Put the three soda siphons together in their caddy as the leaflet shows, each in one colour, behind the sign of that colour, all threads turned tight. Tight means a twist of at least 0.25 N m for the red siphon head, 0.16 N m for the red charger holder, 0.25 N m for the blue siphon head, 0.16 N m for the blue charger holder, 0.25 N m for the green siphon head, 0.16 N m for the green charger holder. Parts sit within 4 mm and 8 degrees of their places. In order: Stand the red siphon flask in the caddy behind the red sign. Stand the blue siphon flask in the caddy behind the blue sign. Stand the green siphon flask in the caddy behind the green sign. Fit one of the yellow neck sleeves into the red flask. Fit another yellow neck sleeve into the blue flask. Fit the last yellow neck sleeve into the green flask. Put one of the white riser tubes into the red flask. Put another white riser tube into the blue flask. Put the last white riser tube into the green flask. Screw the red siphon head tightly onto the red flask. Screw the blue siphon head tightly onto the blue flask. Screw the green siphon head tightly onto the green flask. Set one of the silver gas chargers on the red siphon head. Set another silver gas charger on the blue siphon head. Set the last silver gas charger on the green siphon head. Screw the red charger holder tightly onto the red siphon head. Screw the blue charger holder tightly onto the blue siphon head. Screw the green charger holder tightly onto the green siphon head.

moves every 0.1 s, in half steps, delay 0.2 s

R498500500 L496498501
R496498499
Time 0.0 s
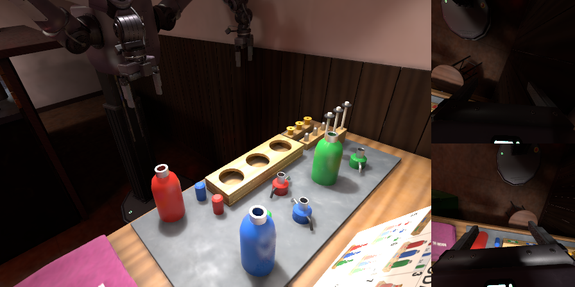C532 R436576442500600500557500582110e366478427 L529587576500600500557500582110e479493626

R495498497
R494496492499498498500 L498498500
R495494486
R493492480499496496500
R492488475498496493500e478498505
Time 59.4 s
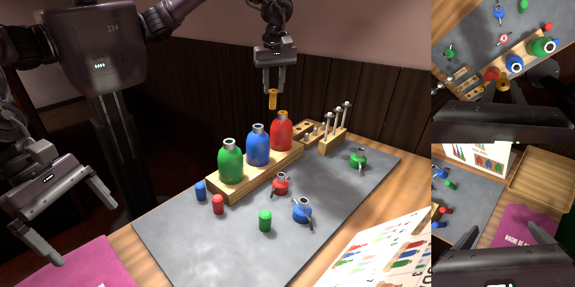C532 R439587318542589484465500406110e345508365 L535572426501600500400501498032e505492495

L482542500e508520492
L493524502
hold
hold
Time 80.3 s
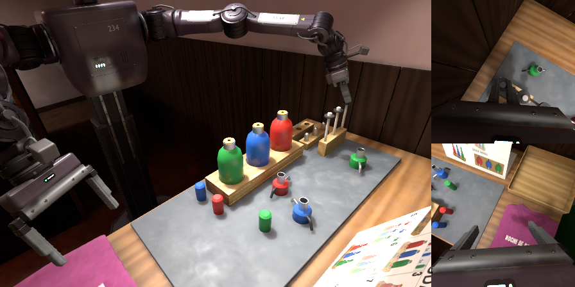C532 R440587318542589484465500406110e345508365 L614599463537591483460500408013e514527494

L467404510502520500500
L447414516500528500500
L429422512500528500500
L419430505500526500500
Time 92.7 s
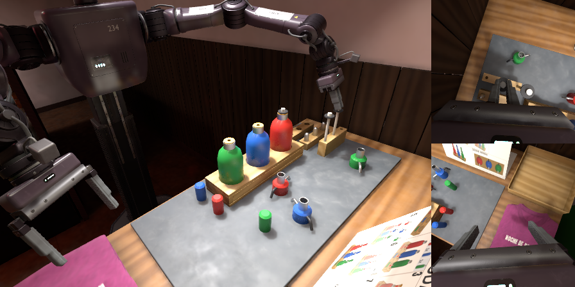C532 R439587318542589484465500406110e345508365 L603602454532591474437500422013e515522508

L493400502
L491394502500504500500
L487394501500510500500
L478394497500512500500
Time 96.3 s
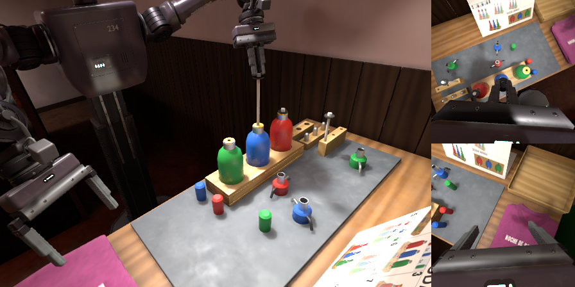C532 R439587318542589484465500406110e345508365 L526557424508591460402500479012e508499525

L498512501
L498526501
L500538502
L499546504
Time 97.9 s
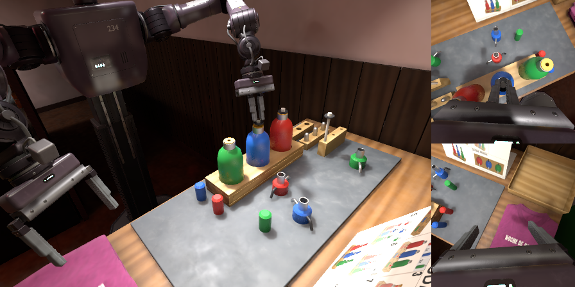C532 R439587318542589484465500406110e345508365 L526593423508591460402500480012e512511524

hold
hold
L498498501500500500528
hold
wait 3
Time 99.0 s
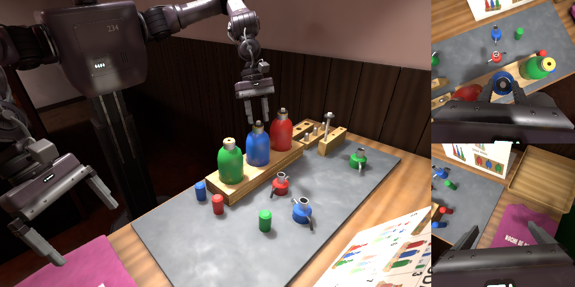C532 R439587318542589484465500406110e345508365 L526595424508591460402500479040e513512524

L499480512
L502464519500498500500
L524464528502494500500
L552472533502492500500
L576482535502490500500
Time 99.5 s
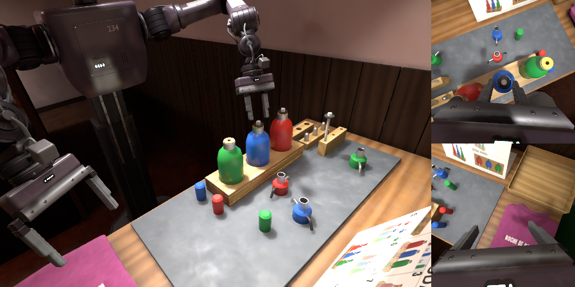C532 R439587318542589484465500406110e345508365 L527591425509591460402500479040e512512527

L589492538502490500500
L594498537502492500500
L594500535502494500500
L593502533502492499500
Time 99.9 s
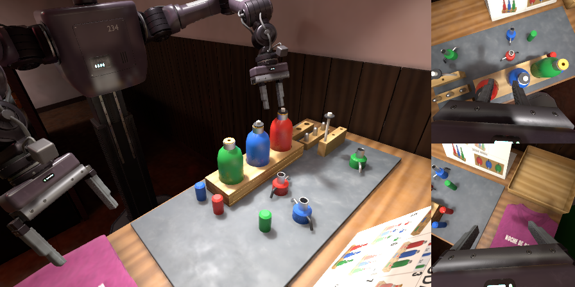C532 R439587318542589484465500406110e345508365 L542587433511592462404500472040e511512530

L593504533502492499500
L593508531502492500500
L594512529502492500500
L590516526500492498500
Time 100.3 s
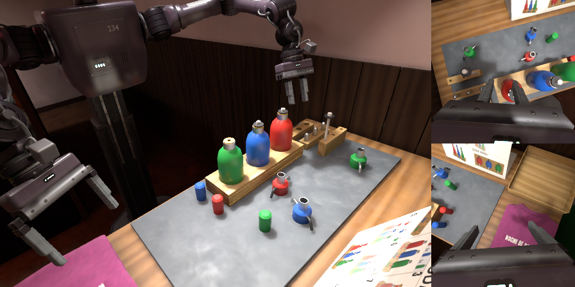C532 R439587318542589484465500406110e345508365 L564588441512592464406500467040e512513527

L584518520500492498500
L561522513502492499500
L536524505502492499500
L514514501
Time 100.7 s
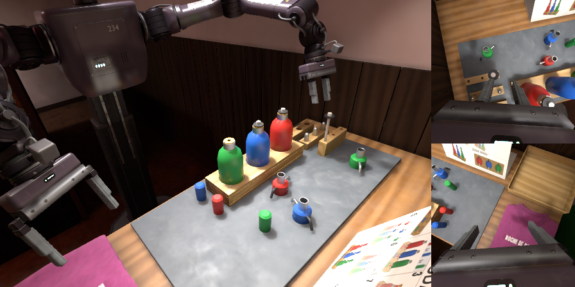C532 R440587318542589484465500406110e345508365 L585592446514593466408499461040e514514515

L502502500
hold
hold
L499512498
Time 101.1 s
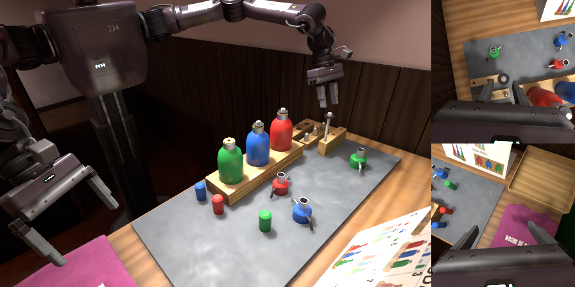C532 R439587318542589484465500406110e345508365 L590595446515593467409500458040e515516509

L500528492
L500532490
L500526490
L497514495
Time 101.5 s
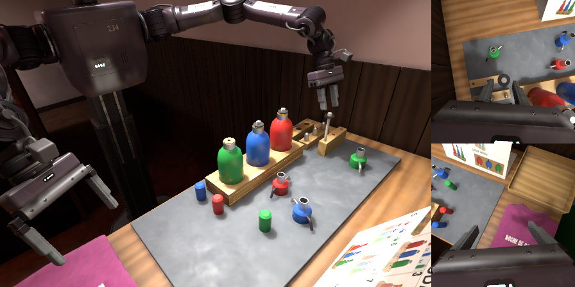C532 R439586318542589484465500406110e345508365 L591598446515593467409500458040e515518507

hold
hold
L495496503500500500469
hold
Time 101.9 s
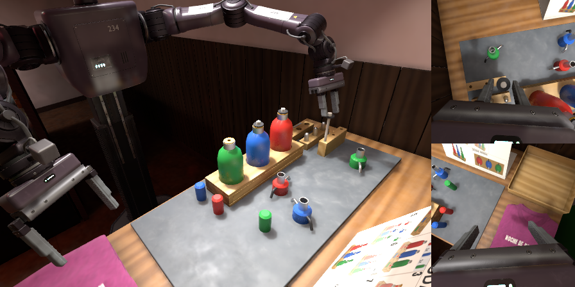C532 R440587318542589484465500406110e345508365 L591603444515593467409500458040e515520505

hold
hold
hold
hold
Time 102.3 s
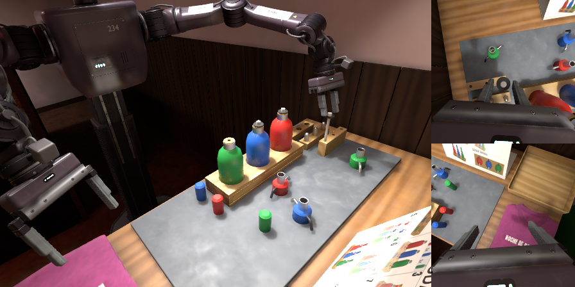C532 R439587318542589484465500406110e345508365 L591602444515593467409500458040e515520505

hold
L498498501500500500496
L498494501
L496474501500500500496
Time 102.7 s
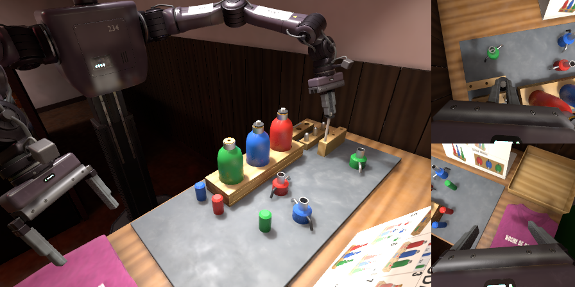C532 R439587318542589484465500406110e345508365 L591602444515593467409500458012e515520505

L496448501
L495424503
L492412500
L474420489500502500500
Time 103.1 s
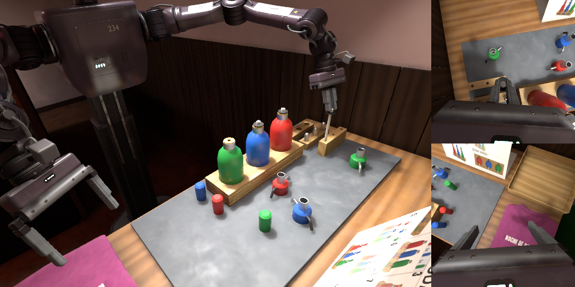C532 R440587318542589484465500406110e345508365 L591597444515593467409500458012e515518505

L452434476500504500500e496476509
L434442465500506500500
L422448458500506500500
L414452454500506500500
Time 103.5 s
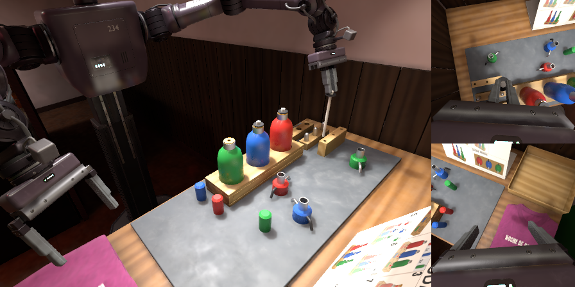C532 R439587318542589484465500406110e345508365 L586580441515593467409500460012e513510508

L412456456
L411458458500504502500e494478501
L411462458500504502500e493476494
L409462459500504500500
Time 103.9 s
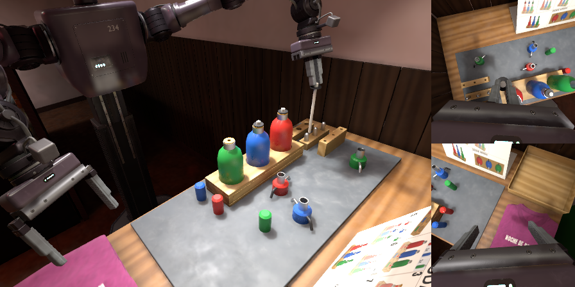C532 R439587318542589484465500406110e345508365 L569569431514593466407501463012e512506514

L409464459500504500500
L409464461500504502500
L407466461500504502500e491474477
L406468463500504500500e484460473
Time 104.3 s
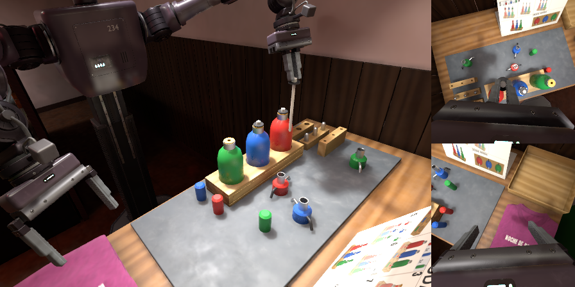C532 R439587318542589484465500406110e345508365 L549561422513593466406500466012e511501514

L404468464500504500500e482460473
L403470466500506500500e485470470
L405474467e486474466
L407480469500504502500e479466466
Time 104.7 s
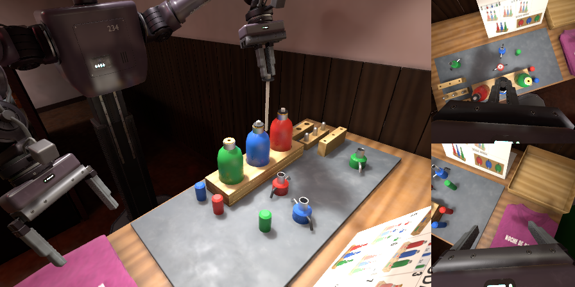C532 R439587318542589484465500406110e345508365 L528554413512593465405500468012e508494510

L414488473500506502500e481470469
L432502481500506500500e490486473
L455512489500506500500
L480512497
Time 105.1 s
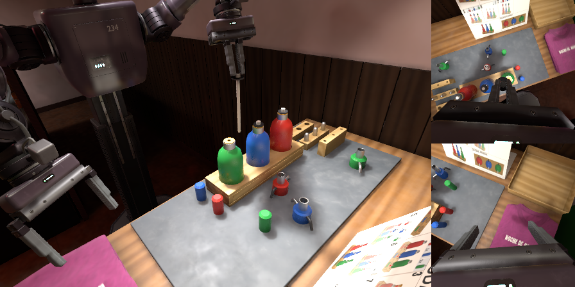C532 R439587318542589484465500406110e345508365 L508550405510593465404500472012e504487504

L495504503
hold
hold
hold
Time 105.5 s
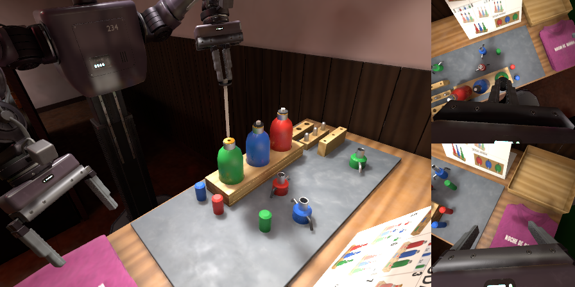C532 R439587318542589484465500406110e345507365 L502552403509593465403500475012e504487502

hold
hold
L501498504
hold
hold
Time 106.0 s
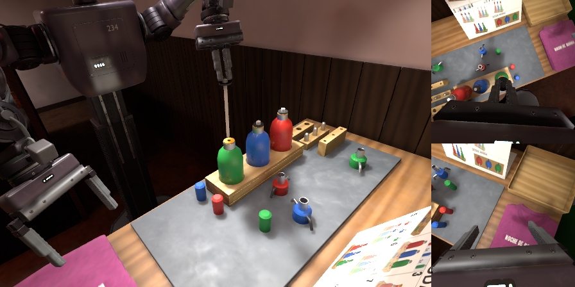C532 R439587318542589484465500406110e345507365 L502552403509593465403500475012e504487502

hold
L500502502
L500506502
L500512502
L500514502
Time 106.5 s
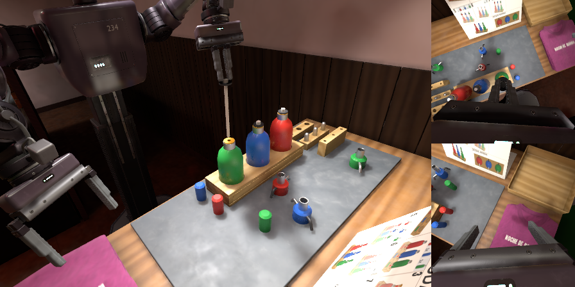C532 R439587318542589484465500406110e345507365 L502552403509593465403500475012e504487502

L500514502
L501512504
L499510504
L499506504
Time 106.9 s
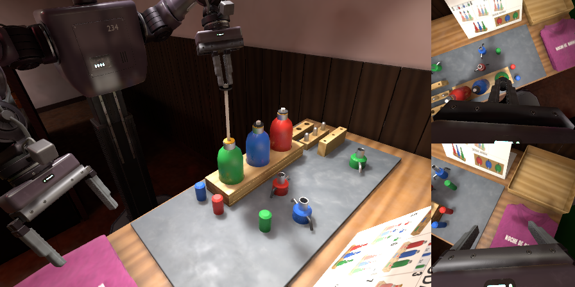C532 R439587318542589484465500406110e345507365 L502555403509593465403500475012e504488502

hold
hold
hold
L498512501
L498528501
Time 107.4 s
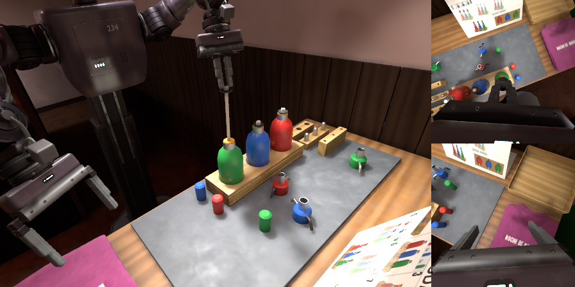C532 R439587318542589484465500406110e345507365 L502557403509593465403500475012e505489502

L500540502
L499546504
L499554504
L499562504
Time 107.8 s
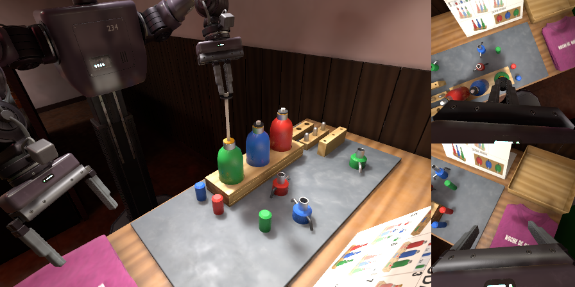C532 R439587318542589484465500406110e345507365 L502561403509593465403500475012e506491501

L499564504e507522487
L500562502
L500562502
L499562504
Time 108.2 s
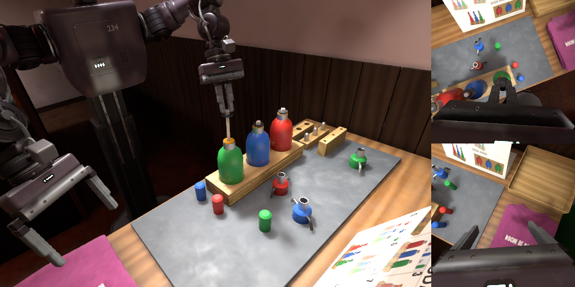C532 R439587318542589484465500406110e345508365 L502574403509593465403500475012e508496500

L500552502
L500542502
L499528504
L497518503
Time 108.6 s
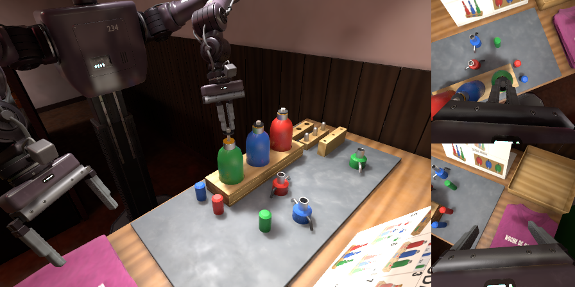C532 R439587318542589484465500406110e345508365 L502589403509593465403500475012e510502498

L500510502
L500506502
hold
hold
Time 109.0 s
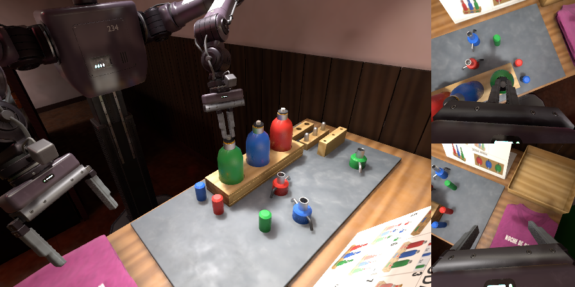C532 R439587318542589484465500406110e345508365 L502595403509593465403500475012e511505497

L499498504500500500528
hold
hold
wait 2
L500500502
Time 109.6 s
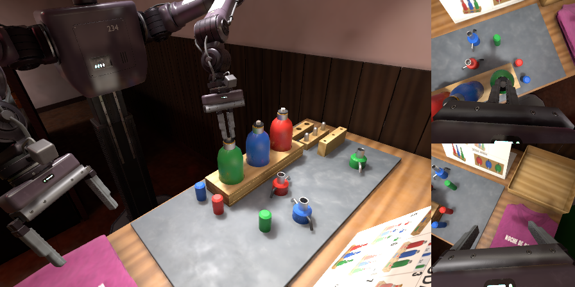C532 R439587318542589484465500406110e345508365 L502595403509593465403500475015e511505497

R498500501 L499496504
R496504501502502507500 L498478510496500499500
R493514502505502514460 L494458515492502498540e500484527
R491534504507502520460 L489452510486506497540
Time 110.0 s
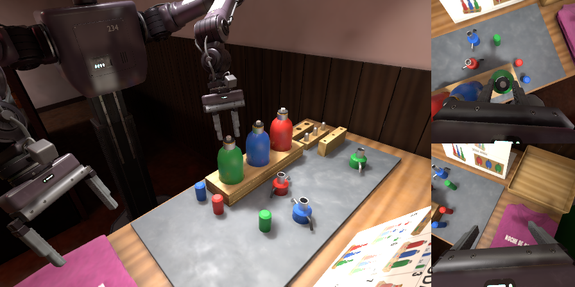C532 R439587318542589484465500406110e345508365 L502595403509593465403500475040e511505497

R487552501510504525460 L482460500479510495540
R488554499509504523500 L475478484472512495540
R490544500504502515460e548528495 L472494471472512495540
R492524500502500507464e526526496 L473506469478510497540
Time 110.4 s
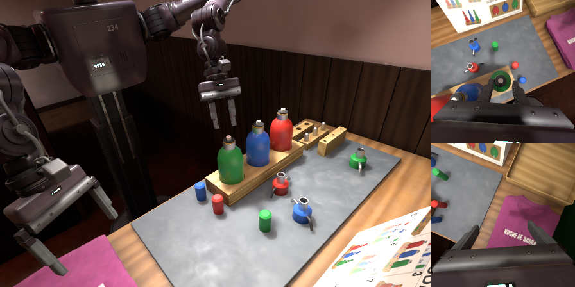C532 R437593318531594488463500407108e355508364 L500587405510590457402500478040e511503505

L476510473484508498535
L485506486490504500500
hold
R499498504
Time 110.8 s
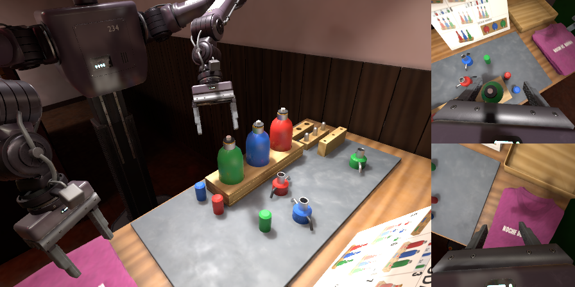C532 R436601317521597492462500407062e360511363 L494586398508579440401500487098e513507507

hold
hold
hold
hold
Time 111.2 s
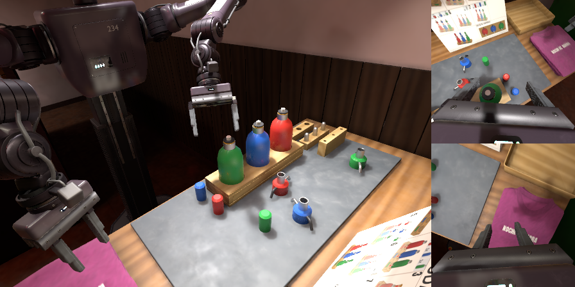C532 R436601317522597491462500408050e360511363 L494587397508578438401500487104e513508507

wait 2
B500500503
B500500510
B500500522
R501498504 B501500533
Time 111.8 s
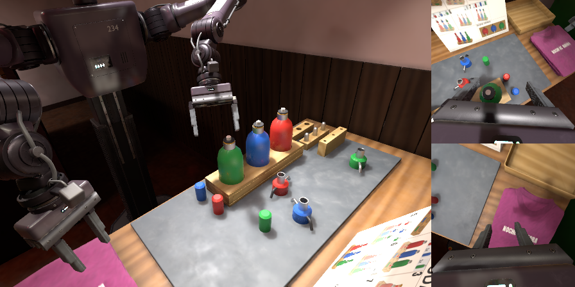C532 R437601317522597492463500407050e360511363 L494587398508578439401500486104e513508508

B501500543
B501500552
B501500561
B502500567
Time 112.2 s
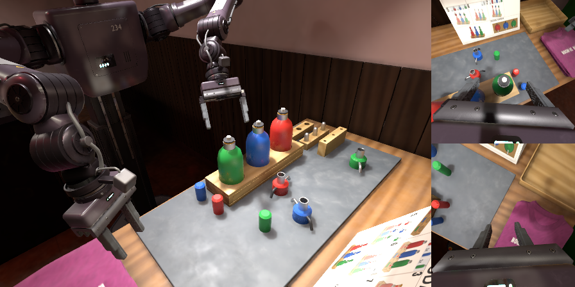C532 R456601324523597494473500404050e372511361 L504587410515579440403500475104e510508519

B502500571
B501500574
B501500576
B501500576
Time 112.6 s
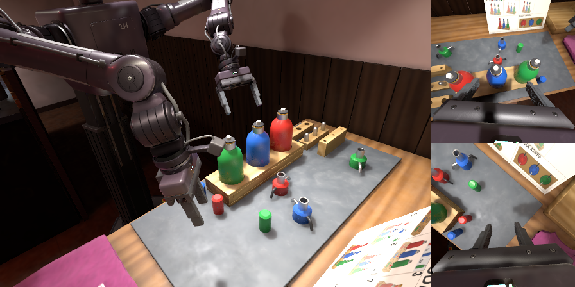C532 R489601342523597499494500400050e399511361 L518587436527578444411500455104e502508544

B502500573
B502500569
B501500564
B501500558
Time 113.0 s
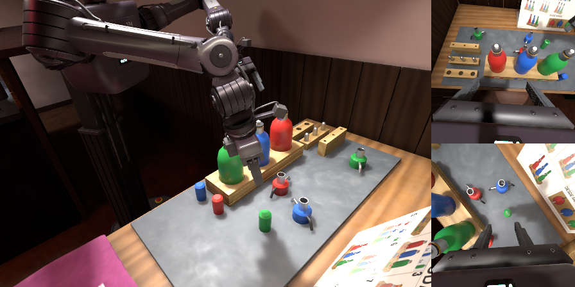C532 R520601369523597504517500402050e428511366 L526587468540578452423500436104e485508568

B501500549
B501500539
B500500529
B500500518
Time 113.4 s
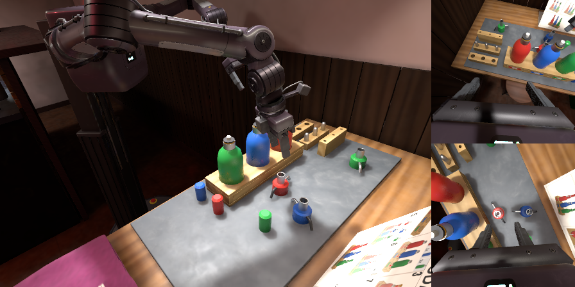C532 R538601394522597508534500406050e449511376 L528587492547578459435499424104e469508585

B500500507
hold
hold
hold
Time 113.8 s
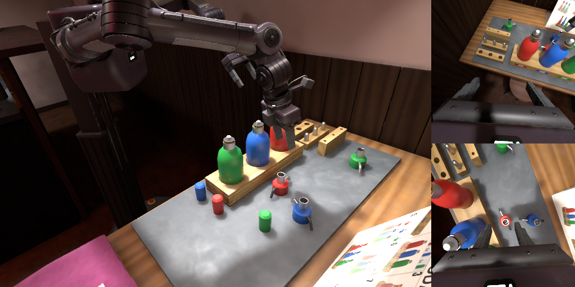C532 R542601400521597509538500408050e456511380 L527587498549578462439499421104e463508590

hold
hold
R494522499496502507500 L501512488497502495500
R491550494494502517500 L503530472492506490500
R494576492491502520500 L509546455487508485500
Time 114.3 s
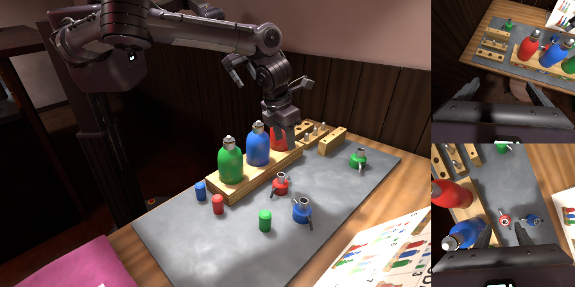C532 R542601400521597509538500407050e456511380 L527587498549578462439500421104e463508589

R494588492490502522500e556564573 L514556444484510482500
R491576496493502521500e550568572 L515560438482512479500
R492554498495502513500 L516558434480512479500
R494524501 L515554432479512478500
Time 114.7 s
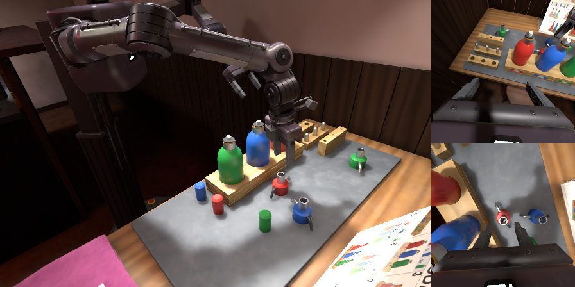C532 R541616398507600503536500407050e466520391 L529596488554570453434500425104e468515586

R494504501 L517548430477514478500
L520546433477514478500e519588455
L524540434477512478500
L527532439476512480500
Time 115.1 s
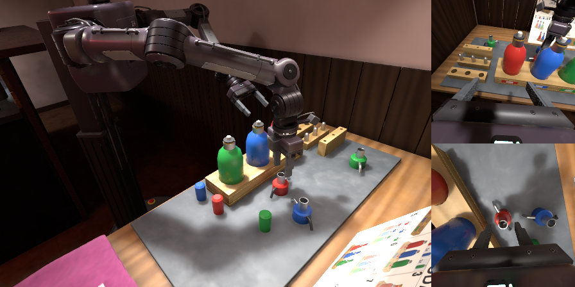C532 R541624398501600500536500407050e469526397 L534609473558552438427499432104e475530578

L528524443478512482500
L523514456483508486500
L516506469488506489500
L508500485
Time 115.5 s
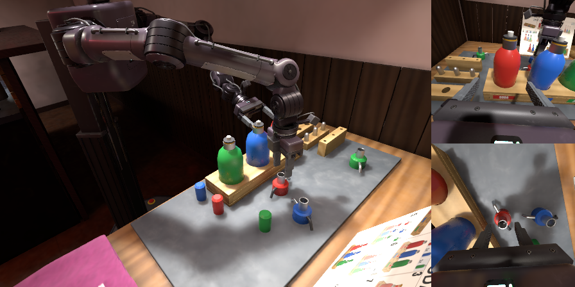C532 R541624398501600500536500407050e469526397 L540617459558532425421499439104e477547566

hold
L500496502
hold
hold
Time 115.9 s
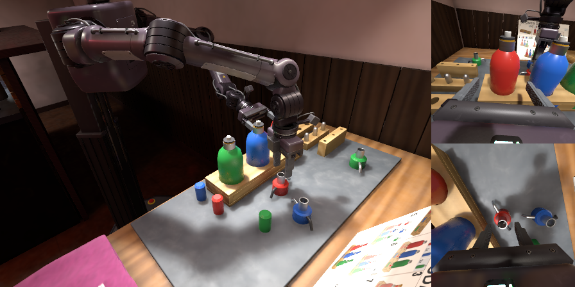C532 R541624398501600501536500407050e469526397 L543618455557526422419500441104e478552561

hold
R494498501
hold
R494498501
hold
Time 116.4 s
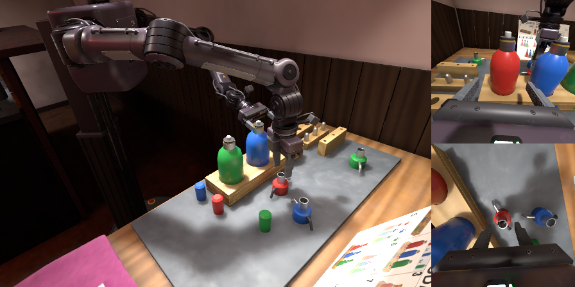C532 R541624398501600500536500407050e469526397 L543618455557526422420500441104e478552561

hold
hold
R498488500500506498500 L493496511496500499500
R502476499501514494500 L491496520495498497500
R512466495502520492500 L492496517
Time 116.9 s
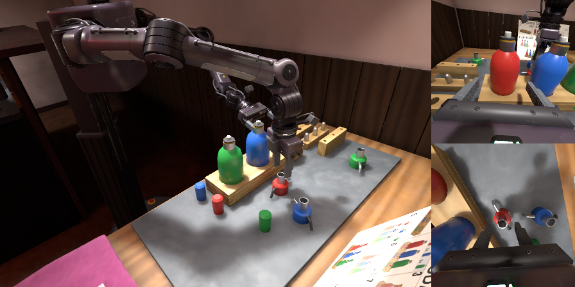C532 R541624398501600501536500407050e469526397 L543618455557526422420500441104e478551561

R519464490502524490500 L495498505
R522470487502520490500
R517478490501514494500
R508488494501508496500
